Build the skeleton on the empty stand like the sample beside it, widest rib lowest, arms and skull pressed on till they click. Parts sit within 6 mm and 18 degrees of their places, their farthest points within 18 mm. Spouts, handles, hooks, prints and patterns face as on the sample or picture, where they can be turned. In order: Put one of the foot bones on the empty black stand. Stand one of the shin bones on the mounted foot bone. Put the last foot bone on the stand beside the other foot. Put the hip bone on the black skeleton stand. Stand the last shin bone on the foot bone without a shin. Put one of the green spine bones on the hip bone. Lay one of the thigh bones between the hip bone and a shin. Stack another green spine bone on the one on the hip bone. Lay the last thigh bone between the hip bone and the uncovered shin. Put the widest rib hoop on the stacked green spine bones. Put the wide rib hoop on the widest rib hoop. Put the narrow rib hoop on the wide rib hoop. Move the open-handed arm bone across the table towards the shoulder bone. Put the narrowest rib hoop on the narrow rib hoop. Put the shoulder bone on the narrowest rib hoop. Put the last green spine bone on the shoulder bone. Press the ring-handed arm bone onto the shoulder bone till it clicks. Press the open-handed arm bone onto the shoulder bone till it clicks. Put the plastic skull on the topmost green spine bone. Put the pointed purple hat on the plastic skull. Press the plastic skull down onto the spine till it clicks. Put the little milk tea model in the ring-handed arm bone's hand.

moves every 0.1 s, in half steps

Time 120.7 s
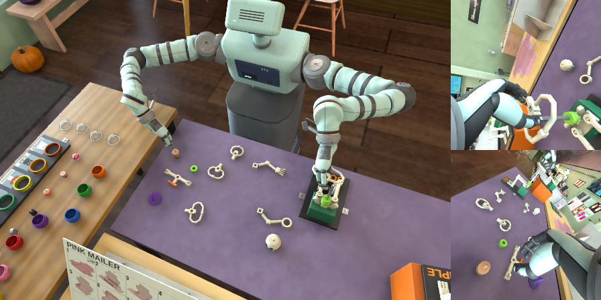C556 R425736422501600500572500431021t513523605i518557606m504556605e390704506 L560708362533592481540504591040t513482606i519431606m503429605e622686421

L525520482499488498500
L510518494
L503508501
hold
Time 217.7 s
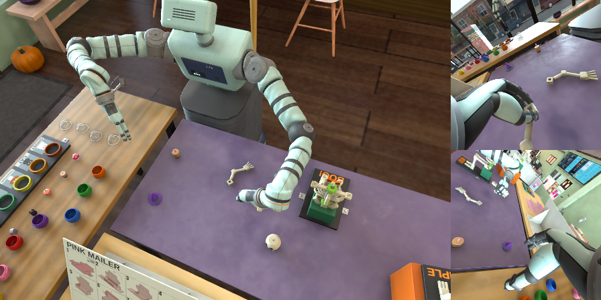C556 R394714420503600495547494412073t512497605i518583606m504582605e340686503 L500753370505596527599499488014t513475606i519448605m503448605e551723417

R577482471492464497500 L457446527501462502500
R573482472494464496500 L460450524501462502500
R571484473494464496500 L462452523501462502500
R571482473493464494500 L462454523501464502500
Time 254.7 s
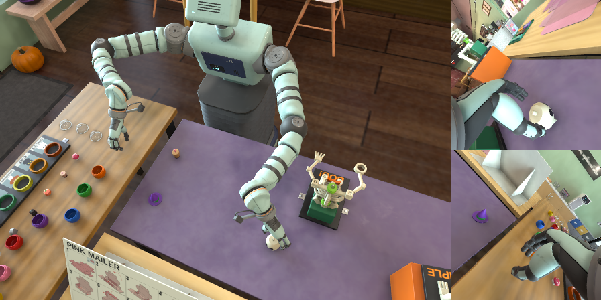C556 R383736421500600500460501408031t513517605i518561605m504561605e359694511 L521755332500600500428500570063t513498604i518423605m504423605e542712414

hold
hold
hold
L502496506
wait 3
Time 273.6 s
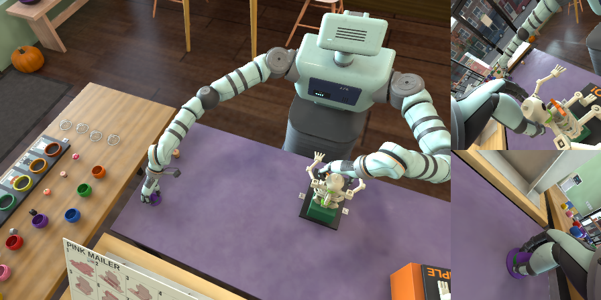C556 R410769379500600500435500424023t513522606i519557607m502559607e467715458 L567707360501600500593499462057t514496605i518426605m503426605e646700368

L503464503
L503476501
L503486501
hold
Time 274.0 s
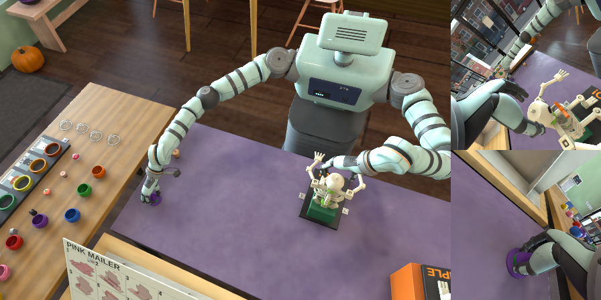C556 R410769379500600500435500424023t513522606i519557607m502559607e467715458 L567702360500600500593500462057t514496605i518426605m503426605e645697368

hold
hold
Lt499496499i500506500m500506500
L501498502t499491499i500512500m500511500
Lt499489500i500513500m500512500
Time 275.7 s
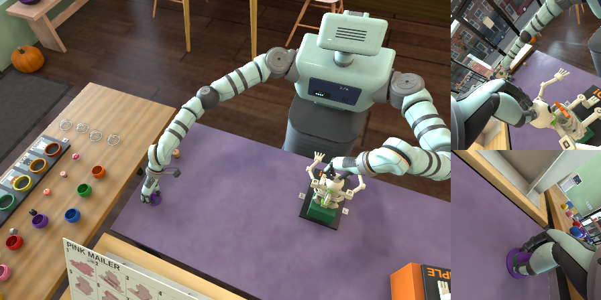C556 R410769379500600500435500424023t513522606i519557607m502559607e467715458 L566704360499600500593500462008t513471603i518451604m503449605e646698368

L501506502t500496499i500503499
L503508501t500503501i500497501m500499500
L502510499
L500510500t500504502i500496501
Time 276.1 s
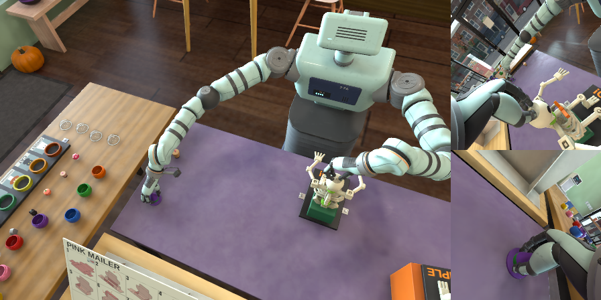C556 R411769379500600499435499424023t513522606i519557607m502559607e467715458 L566704361499600500593501462008t513471603i518451604m503449605e646699368

L500510500t500504502m500499501
Lt500504502i500497501
Li500498501
R504496500 Lt500505501i500499500
R511484500e496486501 L502506499
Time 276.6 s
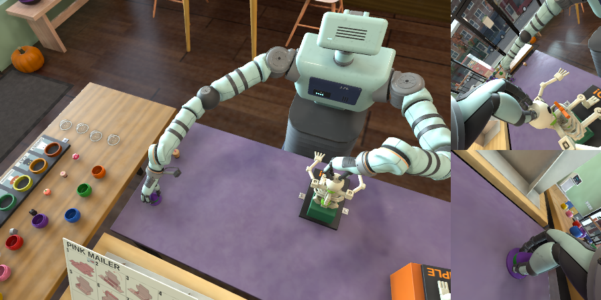C556 R411769379500600499435499424023t513522606i519557607m502559607e467715458 L566704361500600500593500462011t512472604i518448606m503448605e645698368

R519468499 L502502499i500501500
R537454497500498500500 L502496499
R558448495500496500500 L504490500t500505501
R576442493500494500500 L507478502
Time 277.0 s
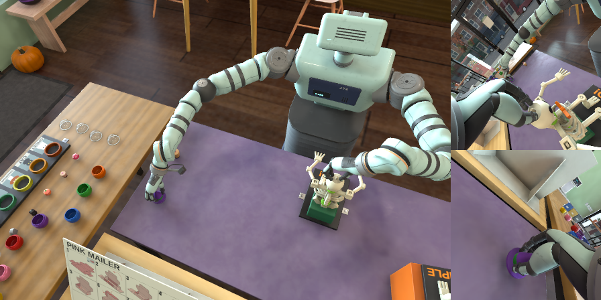C556 R418762378500600500436499423023t513522606i519557607m502559607e463709464 L566703360500600500593500462015t513476605i518449606m503448606e645698368

R589438492500492500500 L511466500t500499500
R593442493502490499500 L527464492500494500500t500497500
R595446490501490497500 L547468482500488500500
R598448489499488498500 L566496471500484500500
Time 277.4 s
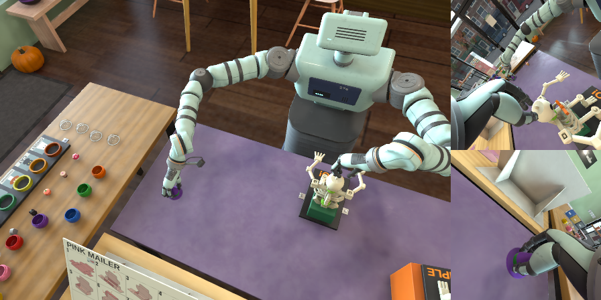C556 R435751376499600500440500420023t513522606i519557607m502559607e462702469 L570697359500600500594500465014t513475605i518449605m503448606e649693369

R598448489499488498500 L579528466500480500500t500499499
R598450489501488497500 L579548466500476500500
R598448489501486497500 L575556467500474500500
R596450489500486500500e510476475 L563556474500478500500e560544518
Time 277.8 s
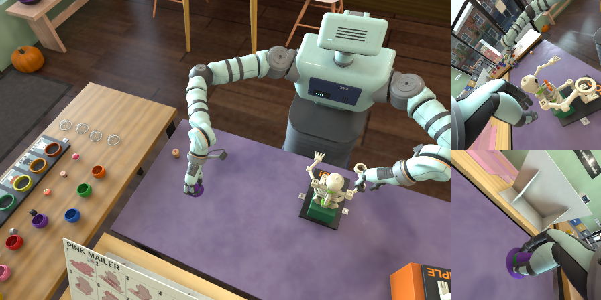C556 R456741374500600500448500415023t513522606i519557607m502559607e462697469 L586704351499600500598501481012t513473604i518449605m503448606e667699372

R596450487500486500500 L549554482500482500500
R596452487501486497500 L532548488499488498500
R596450489501486497500 L517538494499494498500
R595450490499486498500 L508522499500496500500
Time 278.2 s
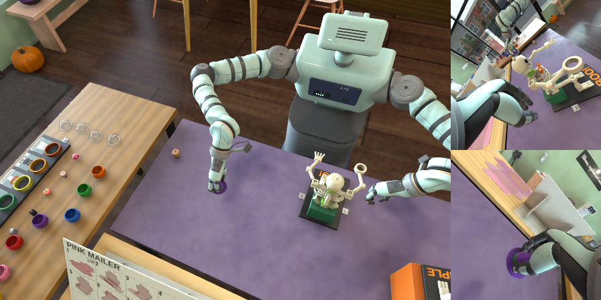C556 R480729370500600500458500409023t513522606i519557607m502559607e465692463 L595717347499600500600500493012t513473604i518449605m503448606e675706375

R593452491499486498500 L503508501
R595452490499484498500
R595452490499484498500
R593452491500486500500
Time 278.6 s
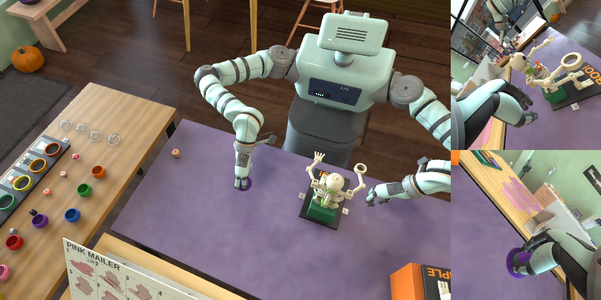C556 R498720368501600500468500405023t513522606i519557607m502559607e470687454 L596719347499600500600501494012t513473604i518449605m503448606e676707376

R593450491500486500500
R595450490499486498500
R595452490501488497500
R593452493501488497500
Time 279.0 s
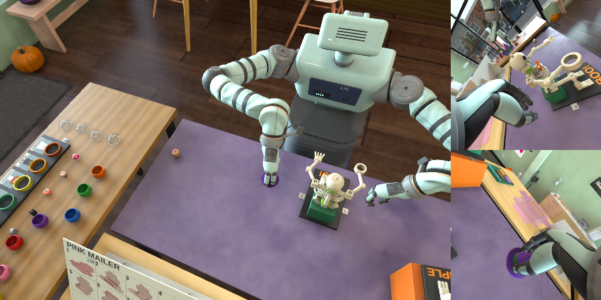C556 R522709365502600500478501402023t513522606i519557607m502559607e479681444 L596719347499600500600500494012t513473604i518449605m503448606e675707376

R593452493500488500500
R593452491498488501500
R595454490499488498500
R597458491499490498500
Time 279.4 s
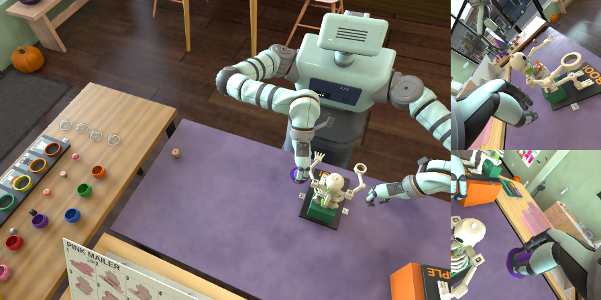C556 R543699362502600501488501401023t513522606i519557607m502559607e491673435 L596719347499600500600501494012t513473604i518449605m503448606e675707376

R595464492499492498500
R589476492499492498500
R579490494498494501500
R554508497498496501500
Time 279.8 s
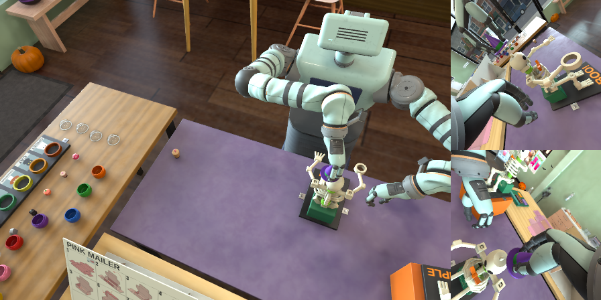C556 R563694360502600501493501400023t513522606i519557607m502559607e506669428 L596719347499600500600501494012t513473604i518449605m503448606e675707376

R530518499
R509516501
R501508502499498498500
hold
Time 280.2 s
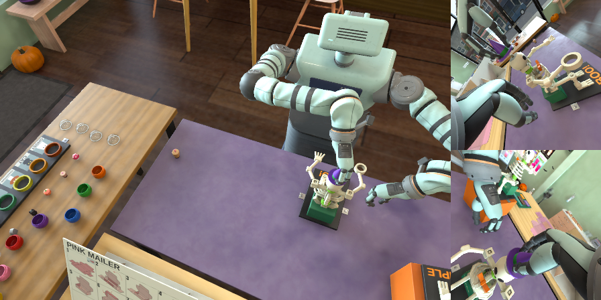C556 R567698359502600501494501400023t513522606i519557607m502559607e508670426 L596719347499600500600501494012t513473604i518449605m503448606e675707376

hold
R500496504
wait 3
R497496503
R493498505 L496496506
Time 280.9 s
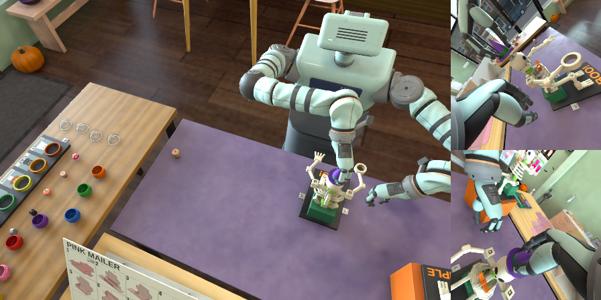C556 R567698359502600501495501400023t513522606i519557607m502559607e508670426 L596719347499600500600501494012t513473604i518449605m503448606e675707376

hold
hold
hold
hold
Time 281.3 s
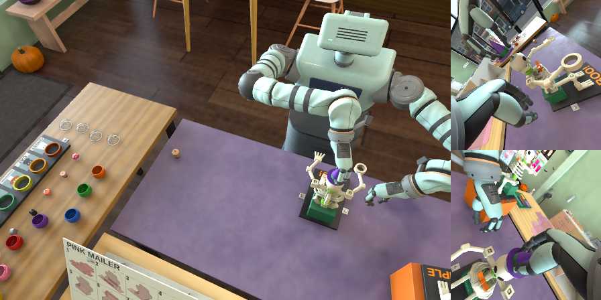C556 R566698359502600501495501400023t513522606i519557607m502559607e508671426 L595719347499600500600501494012t513473604i518449605m503448606e675707376

R504500509496498506500
R508502514493494511500
R507502512
R502502506500498504500
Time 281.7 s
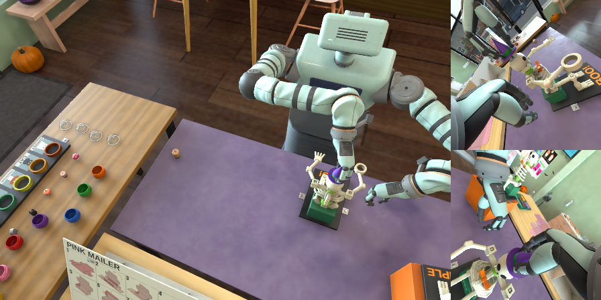C556 R568699361497600498498498400023t513522606i519557607m502559607e508670427 L596719347499600500600501494012t513473604i518449605m503448606e675707376

R499504503501500502500
R499506503
R499506503
R500506504
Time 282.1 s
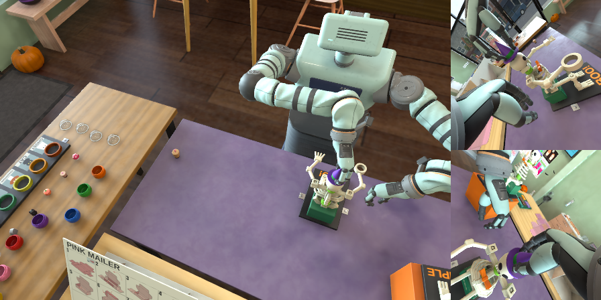C556 R567701361496600498497498400023t513522606i519557607m502559607e508671426 L595719347499600500600501494012t513473604i518449605m503448606e675707376

R500506504
R499504503
hold
hold
hold
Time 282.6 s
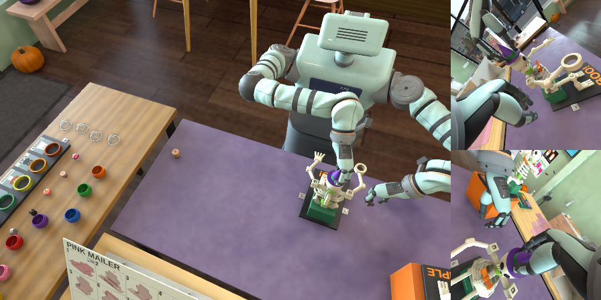C556 R567702361496600498497498400023t513522606i519557607m502559607e508671426 L595719347499600500600501494012t513473604i518449605m503448606e675707376

R500498504t499502499i500497499m500496499
Rt500501500i500499500m500499500
Rt500499500i500501500m500501500
Rt500499500i500502500m500502500
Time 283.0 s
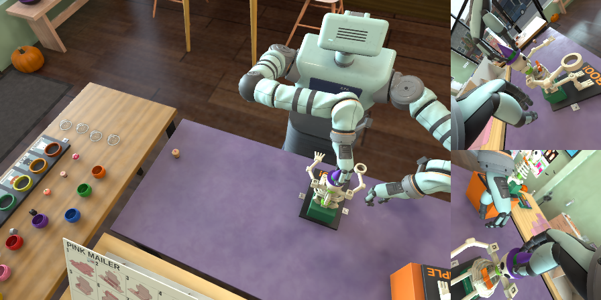C556 R568702361496600498497498400027t513520606i519559607m502561607e508671426 L595719347499600500600501494012t513473604i518449605m503448606e675707376

Rt500498500i500503500m500503500
Rt500498500i500503500m500503500
Rt500494499i499505499m501506499
Rt500491498i499508499m501509498
Ri499506499m501506498
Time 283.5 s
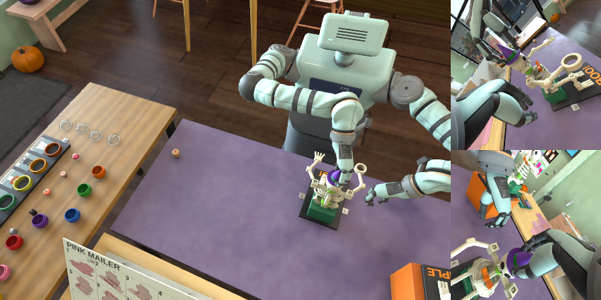C556 R568702361496600498497498400038t513515606i518564606m502567607e508671426 L595719347499600500600501494012t513473604i518449605m503448606e675707376

Rt500496499m501501499
Rt500499500m501498500
Rt500501500
Ri500499500
hold
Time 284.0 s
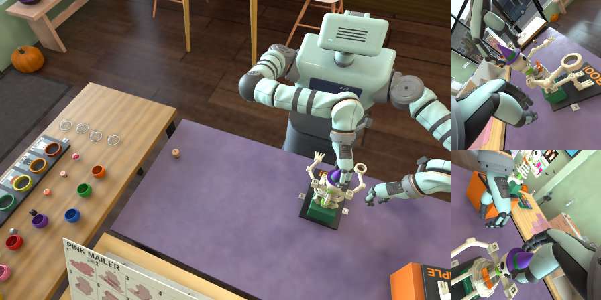C556 R568702361496600498497498400043t513511605i518567606m504568606e508671426 L595719347499600500600501494012t513473604i518449605m503448606e675707376

R497488503
R497474503
R490456508500502500500
R481440512500508500500
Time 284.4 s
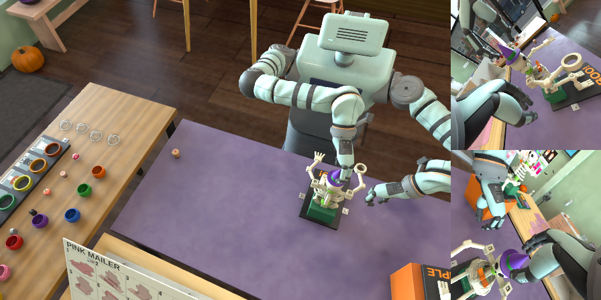C556 R566696361497600498496498400043t513512605i518567606m504568606e508669427 L596719347499600500600501494012t513473604i518449605m503448606e675707376

R461442521500512500500
R434456535500516500500
R416478543500520500500
R408500545500524500500
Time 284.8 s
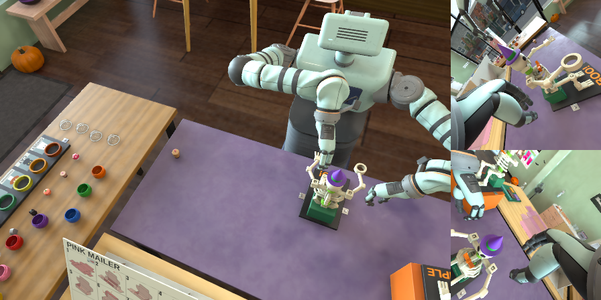C556 R551689369497600498483498402043t513512605i518567606m504567606e500663435 L595719347499600500600501494012t513473604i518449605m503448606e675707376

R410518545500526500500
R412530544502528499500
R414536543502528499500
R416538543502530499500
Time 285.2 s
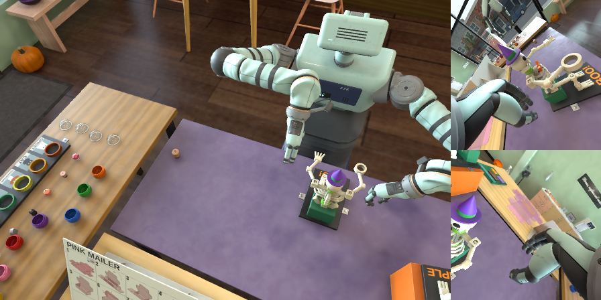C556 R532696378497600499462498407043t513512605i518567606m504567606e486663446 L595719347499600500600501494012t513473604i518449605m503448606e675707376

R414540543502532499500
R414540545502534499500
R416540544500534500500
R417538542501534502500
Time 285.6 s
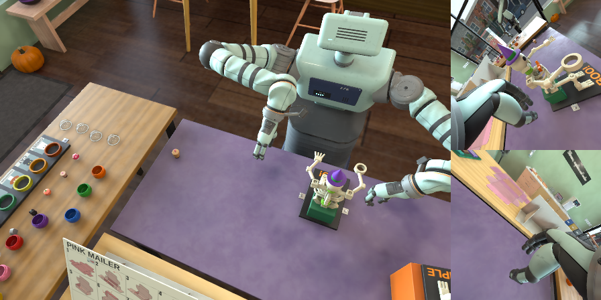C556 R516704386498600499443499418043t513512605i518567606m504567606e476666458 L595719347499600500600501494012t513473604i518449605m503448606e675707376

R417538542502534499500
R417538542502534499500
R416538543500536500500
R416538543500536500500
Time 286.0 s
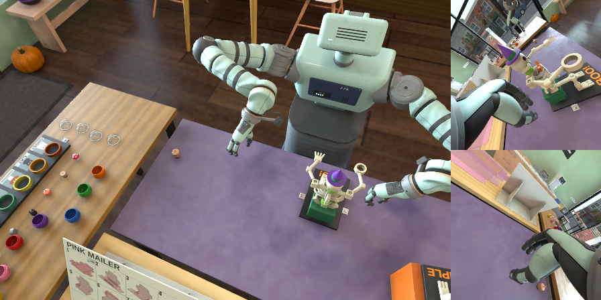C556 R495714396499600500421499439043t513512605i518567606m504567606e469669470 L595719347499600500600501494012t513473604i518449605m503448606e675707376

R417538542502536499500
R417538542500536500500
R417538542500534500500
R417538542501534502500
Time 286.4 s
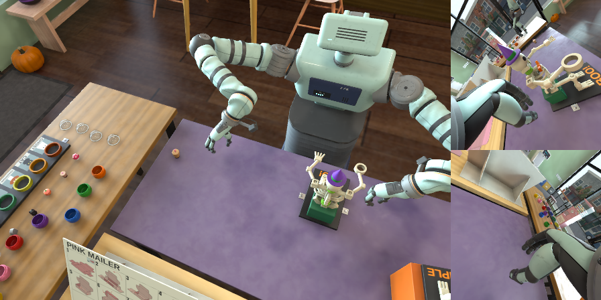C556 R476724405500600501407500462043t513512605i518567606m504567606e465674480 L595719347499600500600501494012t513473604i518449605m503448606e675707376

R417538542501534502500
R417538542500532500500
R417538542500530500500
R417538542500530500500
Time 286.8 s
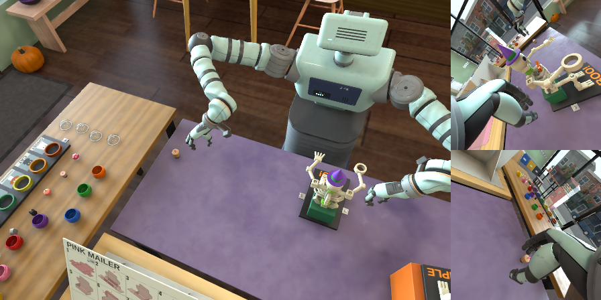C556 R457733414501600501401501486043t513512605i518567606m504567606e463679489 L595718347499600500600501494012t513473604i518449605m503448606e675707376

R419540541498528501500
R421542540499526503500
R423544540501524502500
R425548539500524500500
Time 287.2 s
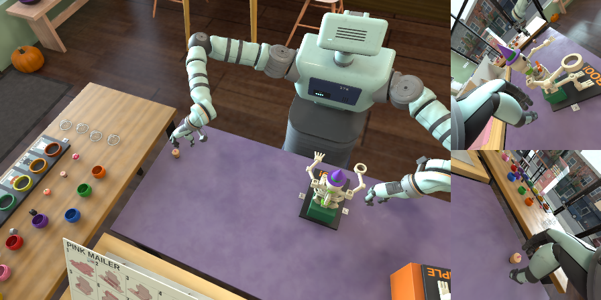C556 R441742422501600501400500504043t513512605i518567606m504567606e462682495 L595718347499600500600501494012t513473604i518449605m503448606e675707376

R430552535498520501500
R442552528499516503500
R459546522500512500500
R477538513500508500500
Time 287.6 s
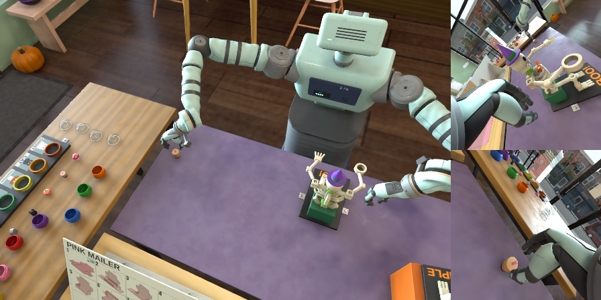C556 R427755428501600500402501518043t513512605i518567606m504567606e461686495 L595718347499600500600500494012t513473604i518449605m503448606e675707376

R492526507
R500510504
R501502502
hold
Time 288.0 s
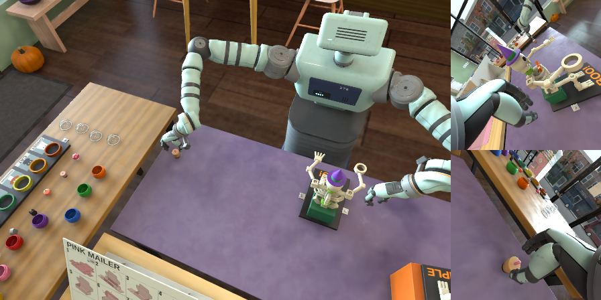C556 R427758429501600500402501518043t513512605i518567606m504567606e461687494 L595718347499600500600501494012t513473604i518449605m503448606e675707376

hold
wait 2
R503496501
R506496500
hold
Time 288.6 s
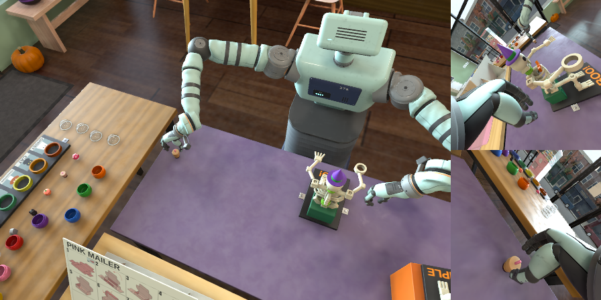C556 R427758428501600500402501518043t513512605i518567606m504567606e461687494 L595718347499600500600500494012t513473604i518449605m503448606e675707376

hold
hold
R501512502
R501528502499502503500
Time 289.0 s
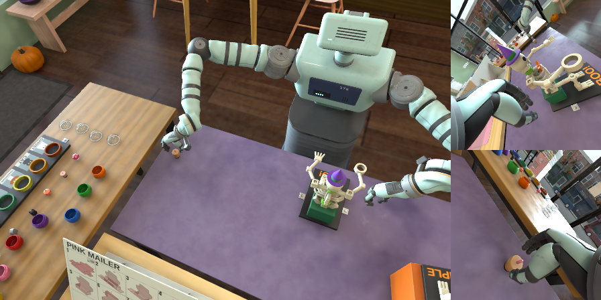C556 R427760428500600500402500519043t513512605i518567606m504567606e461687494 L595718347499600500600501494012t513473604i518449605m503448606e675707376

R501528504
R501518504
R503510501
R503504501
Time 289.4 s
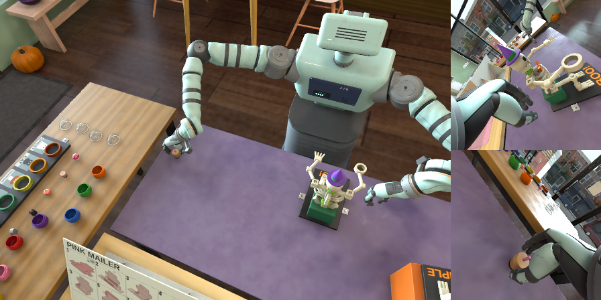C556 R427765429500600500402500519043t513512605i518567606m504567606e460689492 L595718347499600500600500494012t513473604i518449605m503448606e675707376

hold
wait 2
Rt501512500i500494500m500493500
Rm500494500
Rt501511500i500494500m500494500
